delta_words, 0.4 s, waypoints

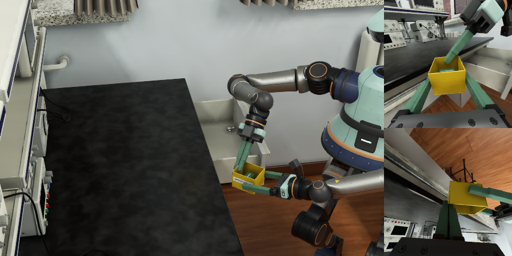R 149 1076 1431, -36 74 -56, 85 0 -53, 1. L 191 1102 1398, -83 21 52, 53 1 84, 72. Camera 1306, 0 54 84, 100 0 0

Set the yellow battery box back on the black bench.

R right 0 tipaway 0 close 1 L right 4 up 1 near 2 tipaway 0 open 7
